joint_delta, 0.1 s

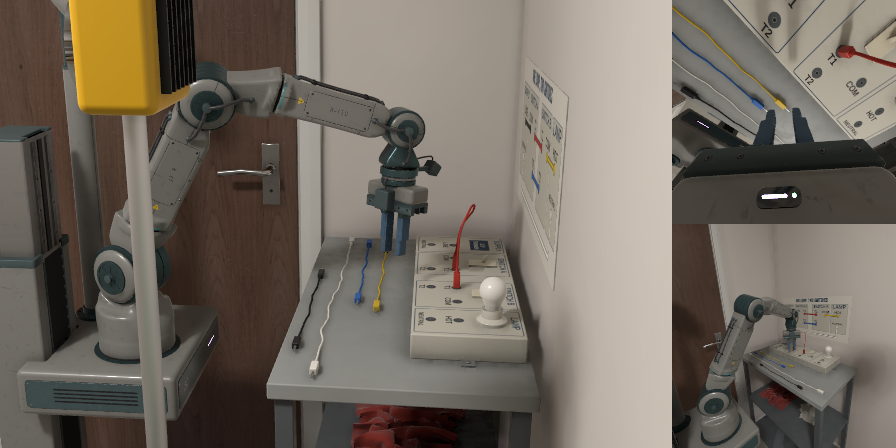R joints 22 23 37 89 -17 77 -33, 555 31 978, -5 -5 -100, 76 -65 0, 24. Torso joints 381. Base. Camera 595 -1491 1482, -9 95 -29, 100 10 0

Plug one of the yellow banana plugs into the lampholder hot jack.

R463519497494443547476500
